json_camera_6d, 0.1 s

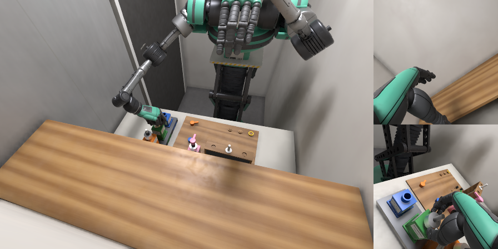R -152 -8 930, 9 62 78, 99 -13 -1, 32, tips 15 23 124, 24 70 125, 6 70 125, -10 40 66, -21 39 60. L 88 -170 419, -7 91 40, 28 -36 89, 96, tips 15 12 123, 21 -106 124, 4 -106 125, -13 -107 122, -28 -104 102. Base. Camera 855, -8 -62 -78
{"right": {"position": [-0.152, -0.008, 0.930], "rotation": [-0.094, -0.776, 0.624, 0.992, -0.128, -0.010], "gripper": 0.032, "thumb": [0.015, 0.023, 0.124], "index": [0.024, 0.070, 0.125], "middle": [0.006, 0.070, 0.125], "ring": [-0.010, 0.040, 0.066], "little": [-0.021, 0.039, 0.060]}, "left": {"position": [0.088, -0.170, 0.419], "rotation": [-0.957, -0.175, 0.230, 0.280, -0.364, 0.888], "gripper": 0.096, "thumb": [0.015, 0.012, 0.123], "index": [0.021, -0.106, 0.124], "middle": [0.004, -0.106, 0.125], "ring": [-0.013, -0.107, 0.122], "little": [-0.028, -0.104, 0.102]}, "base": [0.000, 0.000, 0.000]}

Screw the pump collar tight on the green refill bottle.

{"right": {"position": [-0.152, -0.008, 0.932], "rotation": [0.140, -0.786, 0.603, 0.987, 0.062, -0.149], "gripper": 0.015, "thumb": [0.016, 0.033, 0.122], "index": [0.023, 0.065, 0.124], "middle": [0.006, 0.066, 0.123], "ring": [-0.010, 0.040, 0.063], "little": [-0.021, 0.039, 0.057]}, "left": {"position": [0.088, -0.172, 0.420], "rotation": [-0.957, -0.176, 0.230, 0.281, -0.363, 0.888], "gripper": 0.096, "thumb": [0.015, 0.012, 0.123], "index": [0.021, -0.106, 0.124], "middle": [0.004, -0.106, 0.125], "ring": [-0.013, -0.107, 0.122], "little": [-0.028, -0.104, 0.102]}, "base": [0.000, 0.000, 0.000]}
